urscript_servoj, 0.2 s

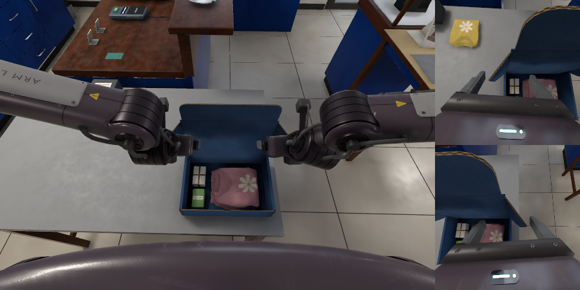R joints 111 53 -125 137 -57 -38 -20, 442 -174 229, 58 4 -81, 7 -100 0, 98. L joints 110 35 -121 132 -63 -36 -3, 446 109 228, 58 -6 -81, -9 -100 0, 98. Torso joints 839. Base. Head 0 57. Camera 126 0 716, 54 0 -84, 0 -100 0
servoj([1.9430, 0.9317, -2.1852, 2.3857, -0.9981, -0.6678, -0.3465]) # right
rq_move(29) # right
servoj([1.9118, 0.6047, -2.1104, 2.3034, -1.1020, -0.6350, -0.0550]) # left
rq_move(29) # left
set_torso([0.839])
set_base([0.000, 0.000, 0.0000])
set_head([-0.0014, 0.9996])

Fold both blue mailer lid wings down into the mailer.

servoj([1.9043, 0.9763, -2.1468, 2.4035, -1.0027, -0.6775, -0.4027]) # right
rq_move(36) # right
servoj([1.9145, 0.6212, -2.1167, 2.3303, -1.0883, -0.6446, -0.0794]) # left
rq_move(36) # left
set_base([0.000, 0.000, -0.0001])
